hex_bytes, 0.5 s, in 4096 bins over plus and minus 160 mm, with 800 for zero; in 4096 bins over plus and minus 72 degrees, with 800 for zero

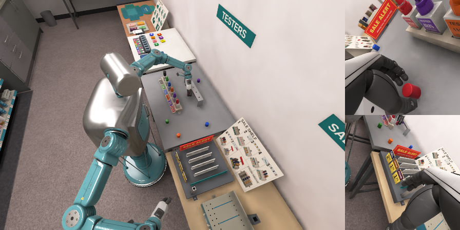R -73 926 54, 0 100 0, 54 0 84, 96, tips 15 -12 123, 24 105 124, 4 106 125. L 125 1079 976, 10 99 3, -16 -2 99, 39, tips 15 -20 125, 24 -74 125, 6 -73 125. Base. Camera 1114, -2 83 56, 100 2 0

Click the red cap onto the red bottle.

8008008008008008000008008008008008008008008008008117FB86A800800800C178037A27F48008548007FF861800800800800
